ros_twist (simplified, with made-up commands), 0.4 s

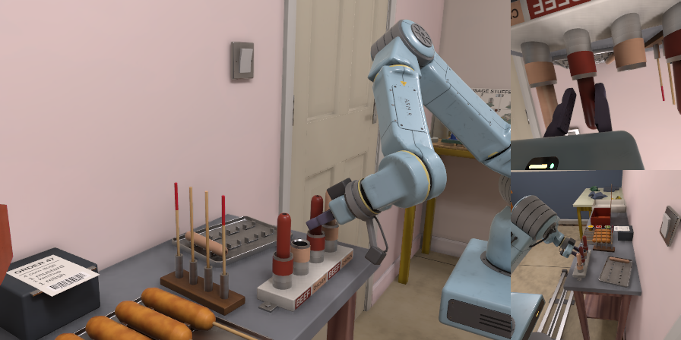R 373 397 98, 82 0 -57, 0 100 0, 31. Base. Camera 36 1100 386, 54 -81 -24, -83 -56 1

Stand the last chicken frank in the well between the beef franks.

twist: {linear: {x: -0.037, y: 0.011, z: 0.067}, angular: {x: 0.02, y: 0.02, z: -0.02}}
gripper: {position: 0.031}
cmd_vel: {linear: {x: 0.000, y: 0.000}, angular: {z: 0.000}}
